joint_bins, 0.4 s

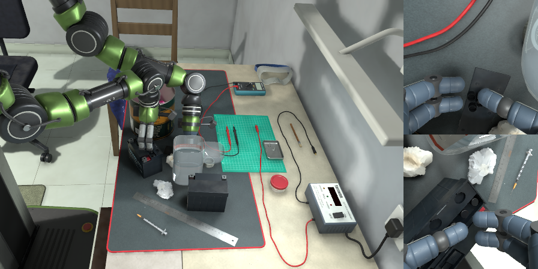R joints -43 16 74 7 -82 134, 440 52 92, -1 -49 -87, -3 -87 50, 5, tips 0 -12 129, 12 11 131, -12 11 130. L joints 0 22 49 42 -75 77, 571 151 5, 0 0 -100, 1 -100 0, 14, tips 0 16 130, 12 -15 130, -12 -15 131. Torso joints 724. Base. Camera 555 -709 862, 5 74 -67, 100 0 7

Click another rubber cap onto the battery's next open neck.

128 128 126 128 130 128 11 128 128 128 128 128 128 128 128 128 128 128 128 128 128 128 29 128 128 128 128 128 128 128 128 128 128 128 128 128
